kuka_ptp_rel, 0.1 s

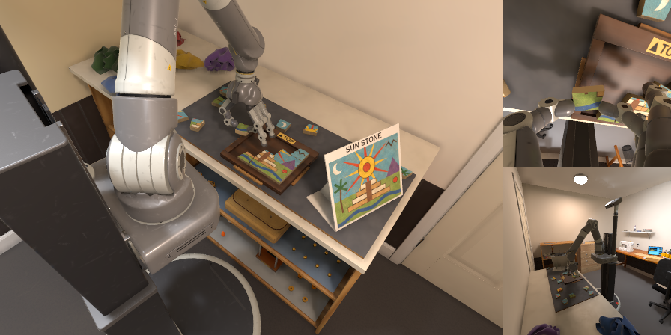R joints -47 35 -24 113 2 53 69, 457 197 877, -15 -11 -98, 36 -93 5, 36, tips 0 -31 158, 30 99 175, 0 28 160, -30 97 176. Torso joints 764. Base. Camera -64 -411 1570, 46 49 -74, 75 -66 3

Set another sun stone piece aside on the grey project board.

PTP_REL {A1 -1.02, A2 2.06, A3 -0.06, A4 -2.04, A5 2.17, A6 0.57, A7 4.36}
GRIP(20.5)
